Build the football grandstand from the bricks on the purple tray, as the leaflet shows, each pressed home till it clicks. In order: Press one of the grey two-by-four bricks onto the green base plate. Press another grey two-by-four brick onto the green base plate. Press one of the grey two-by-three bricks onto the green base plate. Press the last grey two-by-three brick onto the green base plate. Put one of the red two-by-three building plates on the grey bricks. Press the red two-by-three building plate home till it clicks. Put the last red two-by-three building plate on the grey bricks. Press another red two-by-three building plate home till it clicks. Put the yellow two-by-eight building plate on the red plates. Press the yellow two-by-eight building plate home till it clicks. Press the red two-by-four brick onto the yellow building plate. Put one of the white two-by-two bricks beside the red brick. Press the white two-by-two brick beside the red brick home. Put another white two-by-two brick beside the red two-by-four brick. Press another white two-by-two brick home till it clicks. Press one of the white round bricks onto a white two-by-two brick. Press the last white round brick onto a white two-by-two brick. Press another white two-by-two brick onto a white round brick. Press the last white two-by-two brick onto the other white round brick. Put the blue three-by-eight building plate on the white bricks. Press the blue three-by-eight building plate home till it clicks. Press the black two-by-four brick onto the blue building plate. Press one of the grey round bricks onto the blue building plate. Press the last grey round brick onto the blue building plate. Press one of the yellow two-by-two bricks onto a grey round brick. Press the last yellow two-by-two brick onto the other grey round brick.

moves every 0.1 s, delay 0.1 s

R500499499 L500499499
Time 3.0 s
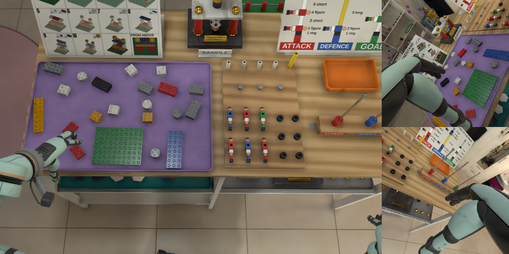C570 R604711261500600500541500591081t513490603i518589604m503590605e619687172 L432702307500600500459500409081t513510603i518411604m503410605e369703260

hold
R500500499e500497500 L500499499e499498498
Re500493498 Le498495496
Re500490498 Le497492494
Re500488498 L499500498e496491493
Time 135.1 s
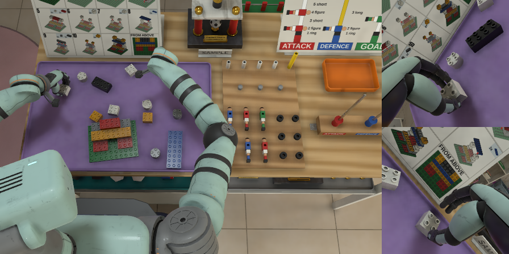C570 R480772408500600500491500600042t512512604i520566605m505566605e524723324 L396775388500600500472500404027t513481604i520442605m506442605e340723311

L531483467500488500500
L533485465499487501500
L533488465499487501500
L533491465499487501500
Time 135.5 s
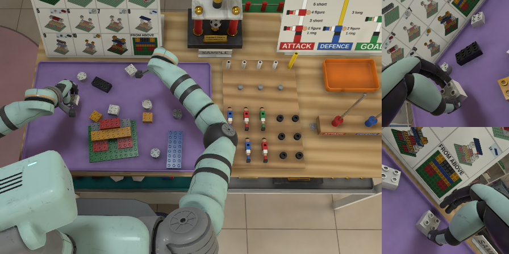C570 R480772408500600500491500600042t512512604i520566605m505566605e524723324 L410767374500600500490500401026t513481604i520442605m506442605e344727312

L532494466499487501500
L529498469499488501500
L521505477499492500500
L512512487500496500500e512508498
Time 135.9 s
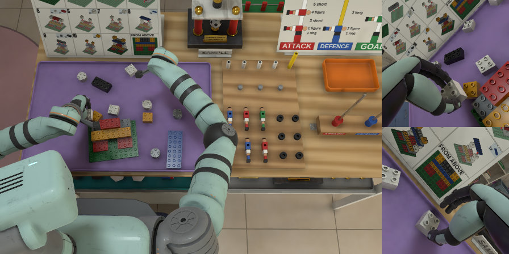C570 R480772408500600500491500600042t512512604i520566605m505566605e524723324 L423765360499600499510499400026t513481604i520442605m506442605e356735313

L505514494
L501511497
L500507499
L500502499
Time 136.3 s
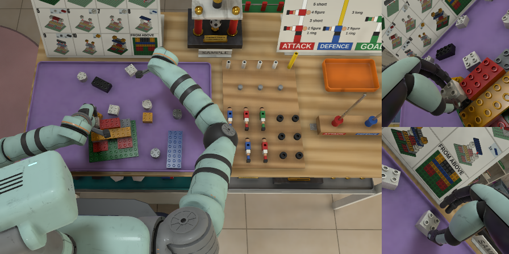C570 R480772408500600500491500600042t512512604i520566605m505566605e524722324 L426770356499600499513500401026t513481604i520442605m506442605e359738312

hold
hold
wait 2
L499498499
hold
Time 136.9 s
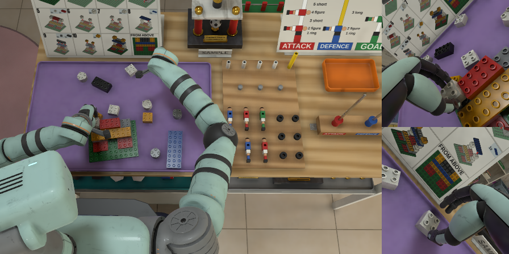C570 R480772408500600500491500600042t512512604i520566605m505566605e524722324 L426771356499600499513499401026t513481604i520442605m506442605e359738312

hold
hold
L501499497500499501500
L502500495501499502500
L502501495501499502500
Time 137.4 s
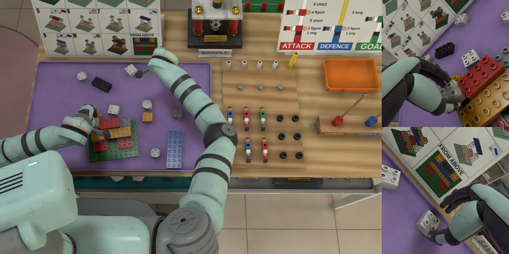C570 R480772408500600500491500600042t512512604i520566605m505566605e524722324 L426771356498600499514499401026t513481604i520442605m506442605e359738311

L501500497501499502500
L501501498t502483495m499509496
L501502498
L500502499
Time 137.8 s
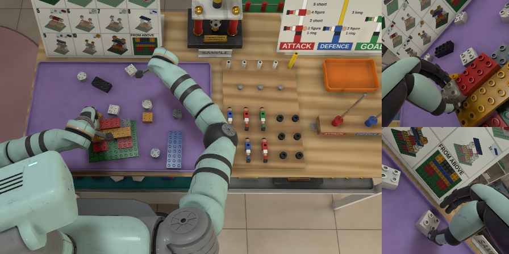C570 R480772408500600500491500600042t512512604i520566605m505566605e524722324 L427772355496600501515501401026t513481604i520442605m506442605e361740311

L500502499
hold
hold
L499499499t501491498i500504499m500504499
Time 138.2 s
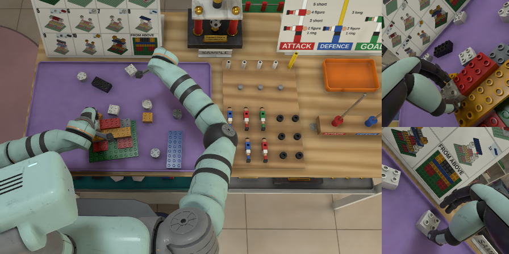C570 R480772408500600500491500600042t512512604i520566605m505566605e524722324 L427773355496600500515501401026t513481604i520442605m505442605e361740311

L500497499t501500500i500500501m500501500
L500497499t500501500i500499500m500499500
L500497499t500501500i500498500m500498500
Lt500501500m500498500
L500497499t500502500i500497500m500497500
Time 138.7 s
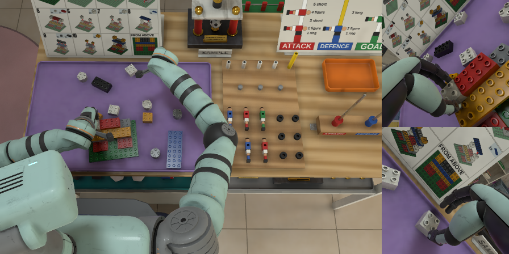C570 R480772408500600500491500600042t512512604i520566605m505566605e524722324 L427772355496600500515501401030t513483604i520441606m505440605e361740311

L500496499t500504500i500496500m500496500
L500494499t500502500i500497500m500498500
L500491499t500507500i500493500m500493500
L500489498t500511500i500488500m500488500
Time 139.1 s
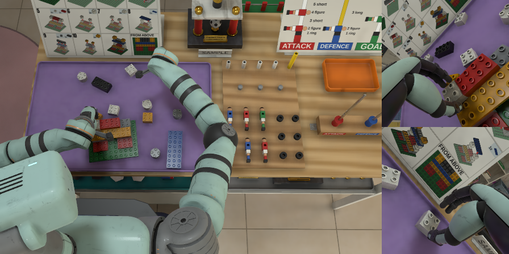C570 R480772408500600500491500600042t512512604i520566605m505566605e524722324 L427771355496600500515501401037t513486604i520437606m505437605e361740311

L501488492498500499500t500512500i500487500m500487500
L501488486496500498500e501502499
L501492482495500497500
L502497480495501497500
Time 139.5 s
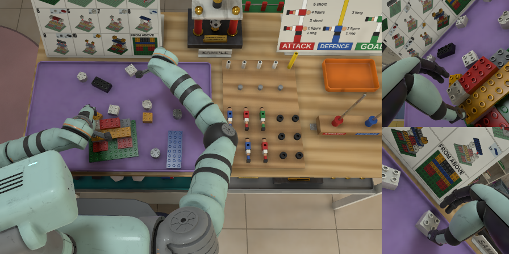C570 R480772408500600500491500600042t512512604i520566605m505566605e524722324 L427766352498600497515498401061t512497604i520424606m505424605e362741311

L502500484496501498500m500499500
L501502491
L500502496499500500500
L500500498
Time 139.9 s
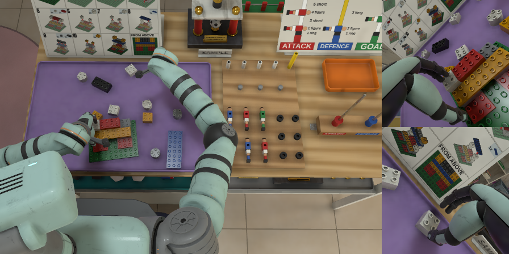C570 R480772408500600500491500600042t512512604i520566605m505566605e524722324 L428767345501600492513492401064t512499604i520423606m505423605e362743308

hold
hold
L500500499
L500503498500500499500
L500504499
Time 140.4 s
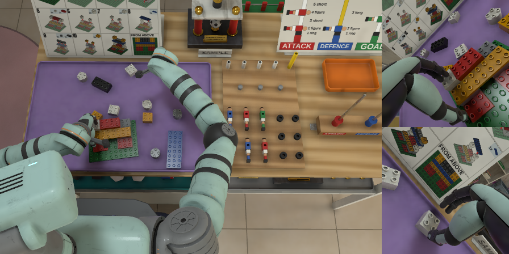C570 R480772408500600500491500600042t512512604i520566605m505566605e524722324 L428767345501600491513491401064t512499604i520423606m505422605e362743308

L500503499
L500503499
L500505499
L500506499
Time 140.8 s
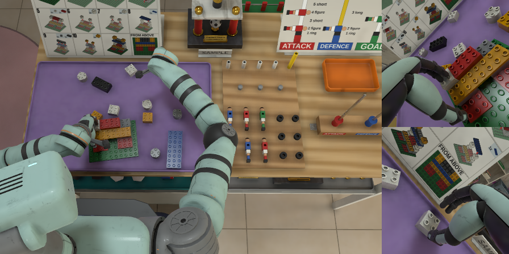C570 R480772408500600500491500600042t512512604i520566605m505566605e524722324 L428769345501600492513492401064t512499604i520422605m505422605e361743307

L499506499
hold
hold
L500502499499500500500m500499501
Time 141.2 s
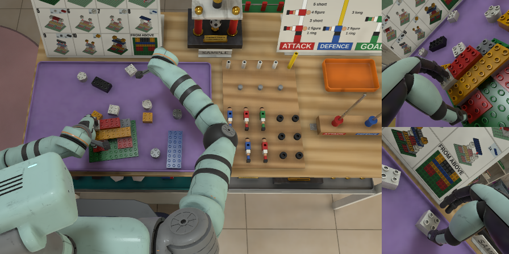C570 R480772408500600500491500600042t512512604i520566605m505566605e524722324 L428770345501600493513493401064t512499604i520423605m505423605e361743307

L500498499
L500492499499500500500
L500487499
L500489498
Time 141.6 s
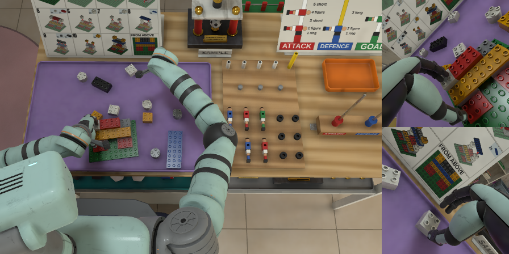C570 R480772409500600500491500600042t512512604i520566605m505566605e524723324 L428769345501600493513493401064t512499604i520422606m505422606e361744307

hold
hold
hold
R499505499 L498497505500502500500t500496501i500502500m500502500
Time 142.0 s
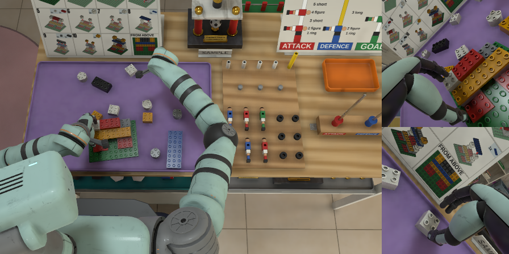C570 R480772408500600500491500600042t512512604i520566605m505566605e524722324 L428766345501600493513493401064t512499604i520422606m505422606e362744307

R499511499 L496495513501504500500t500493501i500508500m500508500
R500512499 L492496525501506500500t500494500i500510500m500510500
R500510499 L488499536501509500500t500497500i500504500m500505500
R500506497 L486500543502511499500t500498500i500503500m500504500e481476512
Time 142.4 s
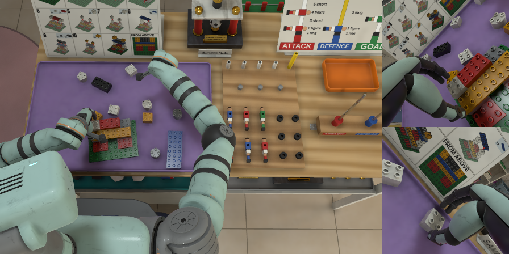C570 R480776408500600500491500600042t512512604i520566605m505566605e523724323 L426765351501600493508493401053t513494605i520429606m505428606e359740310

R500501494 L485501547503512499500t500497500
R501499493 L484502548503512500500i500502500
R501499493t500503500i500497500m500498500 L484503547503512499500t500501500i500501500
R501501496t500505500i500495500m500496500 L485504547502512499500t500496500i500504500m500503499
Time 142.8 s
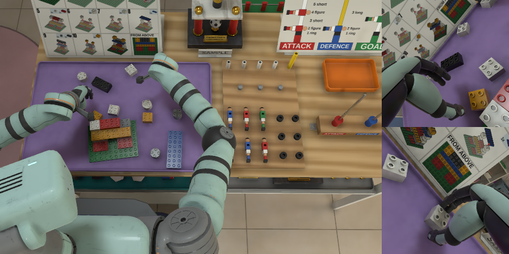C570 R480779407500600500491500600042t512512604i520566605m505567605e524725322 L420767372499600496490495401047t513491605i520432606m505432606e353730315

R500502498i500495500m500496500 L485505547503512499500t500499500i500501500m500500499
R500501499t500504500i500495500m500496500 L485506545503512499500t500496499i500502499m500502499
Rt500504500i500495500m500496500 L487506540502510499500t500500499i500498500m500499501
Ri500495500m500496500 L491505528502507499500m500499501
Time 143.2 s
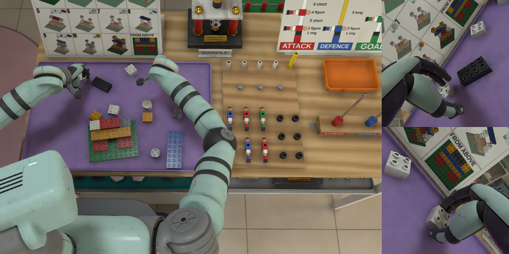C570 R480780406500600500491500600033t512516604i520562605m505563605e524726322 L414769391500600498474498403043t513489605i520434606m505433605e354725320

Rt500498500i500497500m500496500 L494504516502504500500t500501500m500499500
Rt500502500m500499500 L497501507502502500500
Rt501510498i499496499m500498499
Rt502518496i499494498m500495498
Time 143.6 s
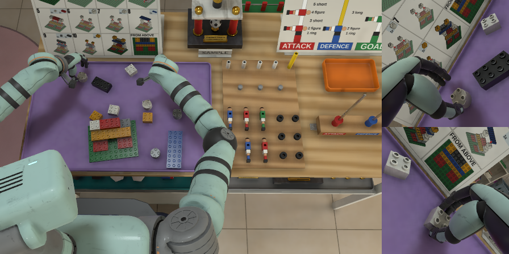C570 R480780406500600500491500600030t512516604i520558606m505559605e524726322 L410772403500600500465500406044t513489604i520432606m505432605e357723322

Rt502518496i499492498m500494498
R500498499t502517496i499490498m500492498
R500492498
R499486496t501516496
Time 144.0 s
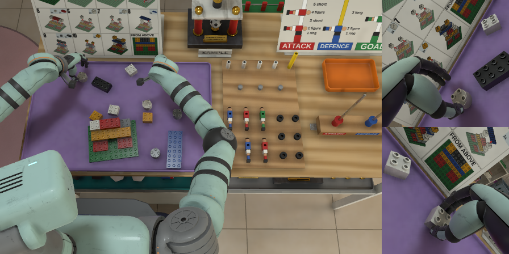C570 R480780406500600500491500600027t513520604i520559605m505560605e524726322 L410772403501600500465500406044t513489604i520432606m505432605e357723322

R493482486
R486480475
R480480465500501500500
R476483458500501501500
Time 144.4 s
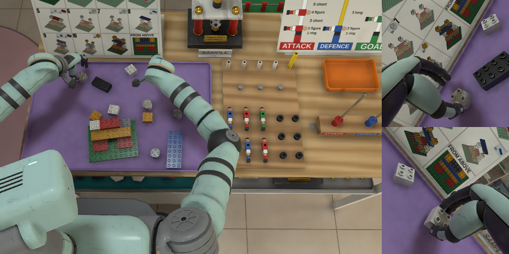C570 R476773400500600500491500600027t513519604i520558606m505559605e528726320 L410772403501600500465500406044t513489604i520432606m505432605e357723322

R474486455
R473488455
R473490455
R473492454 L500499499
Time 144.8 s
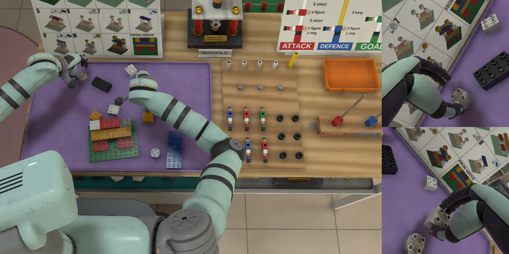C570 R465767382499600501492499600027t513519604i520558606m505559605e529732316 L410772403501600500465500406044t513489604i520432606m505432605e357723322

R474496456499501500500e488513494
R477501461
R484507473
R492513485
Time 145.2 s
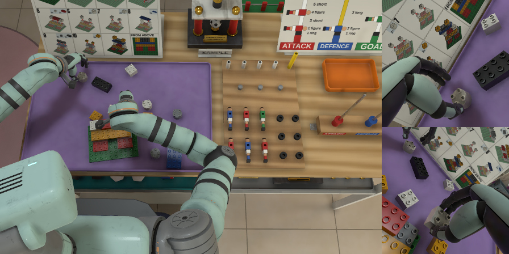C570 R454765363499600501493499600027t513519604i520558606m505559605e524738312 L410772403501600500465500406044t513489604i520432606m505432605e357723322

R497514493
R500511498
hold
R500500499
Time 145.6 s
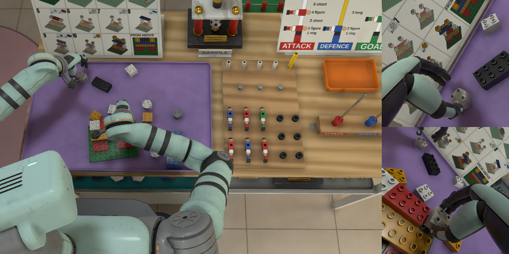C570 R452771360499600500493500600027t513519604i520558606m505559605e523741310 L410772403501600500465500406044t513489604i520432606m505432605e357723322

hold
hold
R500499497500499501500
R499499494501499501500
R499500494
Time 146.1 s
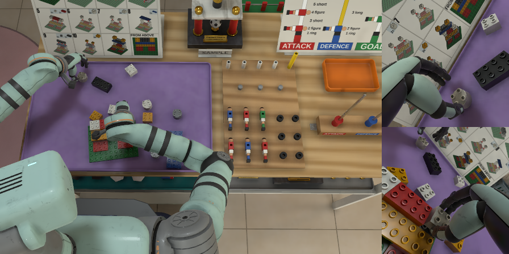C570 R451772359499600500492500600027t513519604i520558606m505559605e523741309 L410772403501600500465500406044t513489604i520432606m505432605e357723322

R499500496
R499500498
R500501499
R501502499
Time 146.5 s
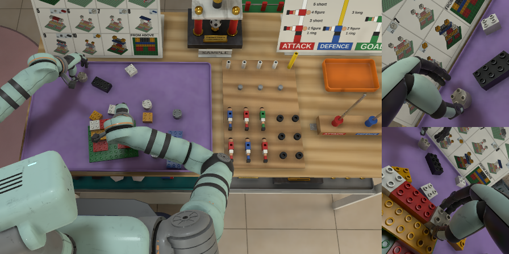C570 R451772358498600501492499600027t513519604i520558606m505559605e523742309 L410772403501600500465500406044t513489604i520432606m505432605e357723322

R501502499
hold
hold
R501499499t501512497i499493498m500494498
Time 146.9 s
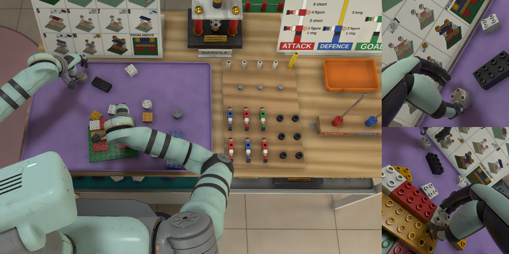C570 R451773358498600501492499600026t513520604i520558606m505559605e523742309 L410772402501600500465500406044t513489604i520432606m505432605e357723322

R501497499t500504499i500498499m500498499
R500496499t500499500i500501500m500501500
Rt500499500
Rt500499500i500502500m500502500
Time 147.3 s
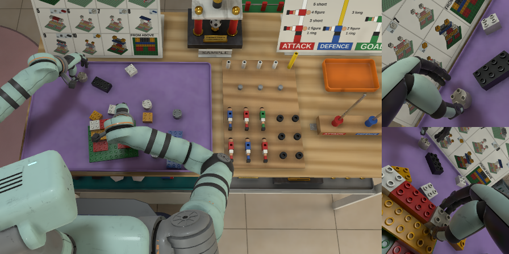C570 R451772358498600501492499600029t513518604i520559605m505560605e523742309 L410772403501600500465500406044t513489604i520432606m505432605e357723322

Rt500498500i500503500m500503500
R501496499t500496500i500506500m500505500
R501494499t500497500i500504500m500502500
R500491499t500493500i500507500m500507500
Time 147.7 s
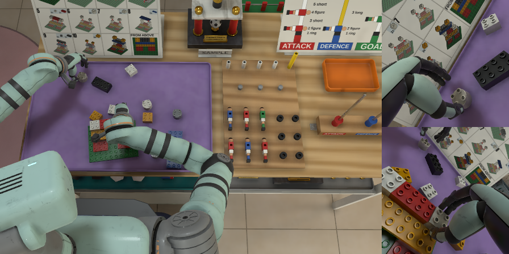C570 R451772358498600501492499600034t512516604i520562606m505563605e523742309 L410772403501600500465500406044t513489604i520432606m505432605e357723322

R500489498t500488500i500511500m500511500
R501488493498499500500t500488500i500512500m500512500e502496503
R502487486496498500500
R503491482495497499500m500504500
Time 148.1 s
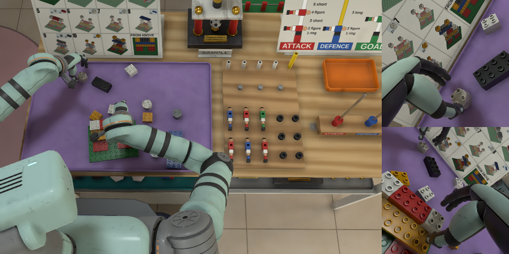C570 R451768357498600500492499600052t512507604i520572606m505572605e523741309 L410772403501600500465500406044t513489604i520432606m505432605e357723322

R503497480495496498500
R502501484496497498500
R501502491497499499500
R501501496
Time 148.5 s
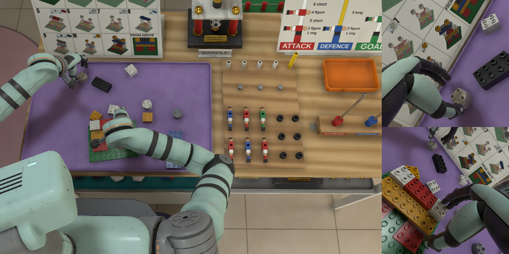C570 R452766349500600493487507599063t512502604i520577606m505577605e524742308 L410772403501600500465500406044t513489604i520432606m505432605e357723322

R501500498
hold
hold
R500501499
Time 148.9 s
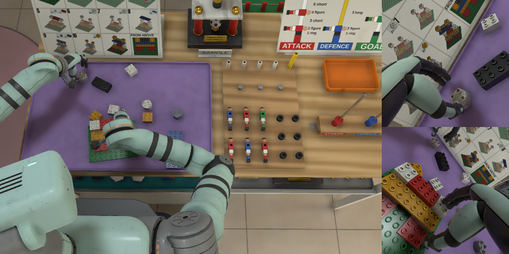C570 R452767348501600491487509599063t512502604i520577606m505577605e524743307 L410772403501600500465500406044t513489604i520432606m505432605e357723322

R500503499500500499500
R500503499
R500503499
R500504499
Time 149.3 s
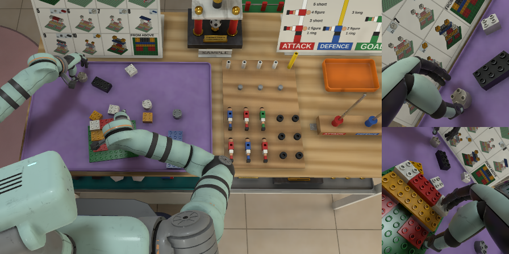C570 R452768348502600492487509599063t512502604i520577606m505577605e524743307 L410772403501600500465500406044t513489604i520432606m505432605e357723322

R500505499m500501500
R501506499
R501507499i500500499
hold
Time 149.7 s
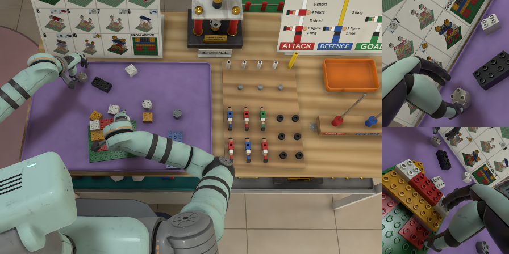C570 R452770348501600493487508599064t512501604i520578606m505577605e524743307 L410772402501600500465500406044t513489604i520432606m505432605e357723322

hold
Rm500501501
hold
Ri500500501
R500501499499500500500m500501502
R500498499500500500500i501500501
R500492499
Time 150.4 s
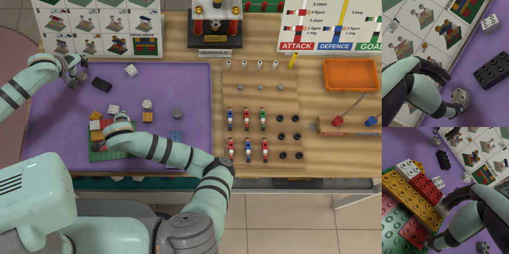C570 R452770348501600494487507599064t512501604i520578605m505578605e524743307 L410772402501600500465500406044t513489604i520432606m505432605e357723322

R501488499
R500490499
Ri499500500m500499499
hold
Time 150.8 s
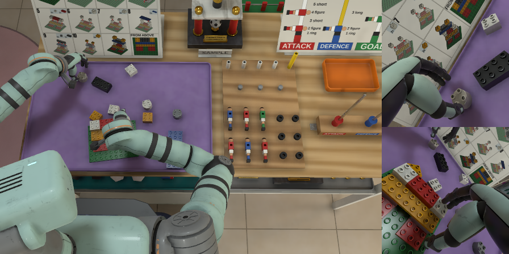C570 R452767348501600493487507599064t512501604i521578606m505578606e523743307 L410772403501600500465500406044t513489604i520432606m505432605e357723322

hold
R502496500500497500500t500504501i500498500m500498500 L500505499500499500500
R503494502500494500500t500506500i500493500m500495500 L499512499500497501500
R504495505501490500500i500490500 L499514499
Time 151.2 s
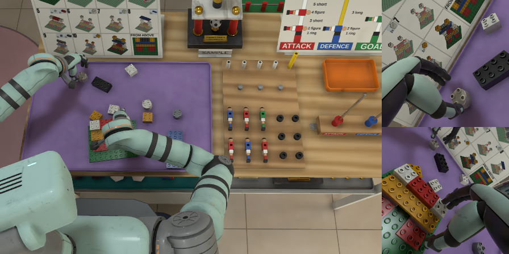C570 R452766348501600493485507599063t512502604i520578606m505577605e524742308 L410773403501600500465500406044t513489604i520432606m505432605e357724322

R505496508501486500500t500504500i500496500m500495500 L500513498t500497500i500503499m500502500
R506497509501483500500t500504500i500496500m500495500 L501508498t500495500i500505499m500505500
R507498509501481501500t500501500i500500499m500499500 L500503499i500505500
R507498509501481501500t500505500i500497500m500498500 L500500499500500500500t500495500i500505500m500505500
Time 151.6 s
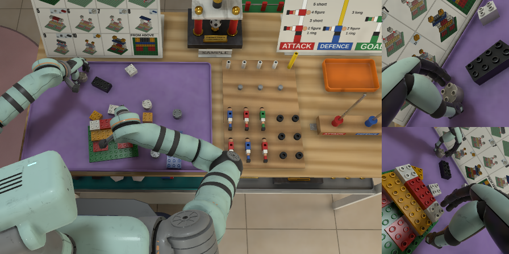C570 R454765352503600495465506594050t512508604i520570606m505571605e530738310 L410779403500600500467500406040t513487604i520435605m505434605e359726321

R506499509501481501500t500501500i500499500m500498500 Lm500504500
R506500510500482501500t500505500i500497500m500497499 Lt500496500i500504500m500504500
R507500510500482501500t501511499i500494500m500493499 Lt500497500i500504500m500504500
R507500509501481501500t501500500i501500500m500499500 Lt500496500i500504500m500504500
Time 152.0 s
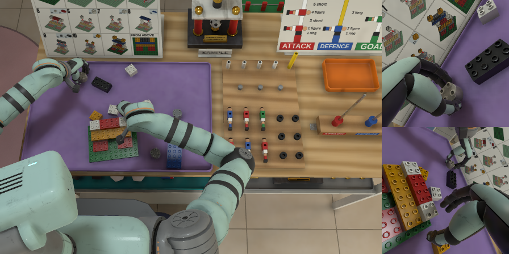C570 R457765356503600496440505580045t513511604i520568605m505569605e537733310 L410780402500600500467500406030t513482604i520440605m505440605e359726321

R506500509501481501500t500497500i500502500 Lt500501500i500504500m500499500
R506500510501482501500 Lt499500500i500499500m500501500
R507501510500482501500 Lt500493499i499502500m500503499
R507501509500481500500 Lt501486497i499504499m500507498
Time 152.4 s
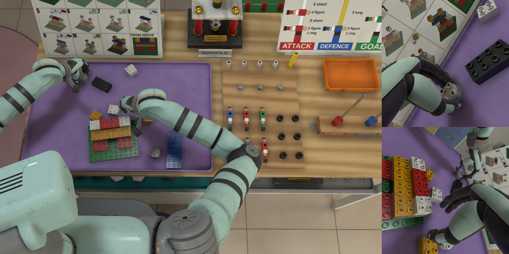C570 R460766361503600498419503559043t513512604i520567605m505567605e540729311 L410780403500600500467500406029t513483605i520443605m505440605e359726321

R506501509501481500500 Li499505499
R506502509501481501500 Lt501487497i499506498m500507498
R506502510500481501500 Li499507498
R506502510500482501500 Lm500508497
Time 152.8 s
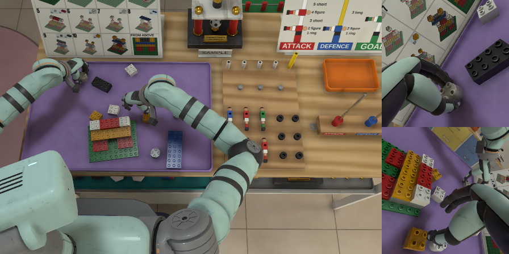C570 R463767366502600499406502533044t513511604i520568605m505567605e540726314 L410780403500600500467500406025t513480604i520443605m505441605e359726321

R507502509501482501500 Lm500508498
R507503509501481500500
R506504509500481500500
R506504509500483500500
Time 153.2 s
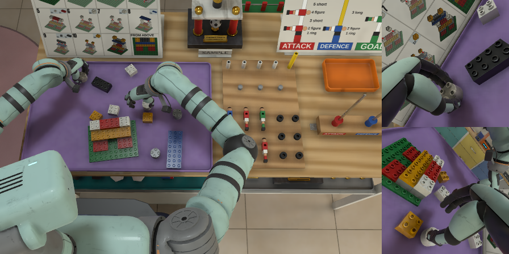C570 R466769371501600500400501504044t513511604i520568605m505567605e536725317 L410780403500600500467500406025t513480604i520443605m505442605e359726321

R505504508500484500500
R504504506501488500500
R502504503501493500500
R501501500500497500500
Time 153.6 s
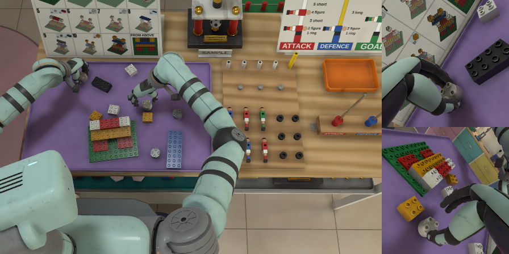C570 R468771375500600500402500481044t513511604i520568605m505567605e530723321 L410780403500600500467500406025t513480604i520443605m505442605e359726321

hold
hold
L500492498
L501485496500499500500
